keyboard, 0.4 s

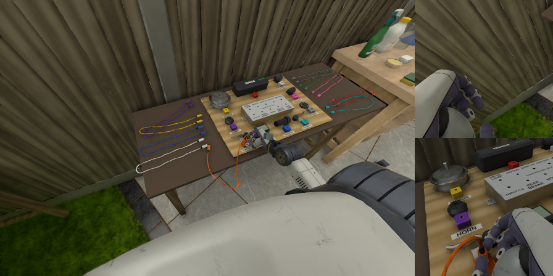R 184 627 427, -66 71 23, 31 -2 95, 2, tips 19 35 106, 19 58 108, 6 45 63, -10 43 56, -22 42 51. L -563 337 66, 0 100 0, 37 0 -93, 10, tips 17 -29 107, 18 -65 108, 6 -43 74, -10 -40 66, -21 -40 59. Base. Head -22 55. Camera 1474, 0 82 58, 100 0 0

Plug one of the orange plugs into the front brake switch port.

R> d1 e4 x2
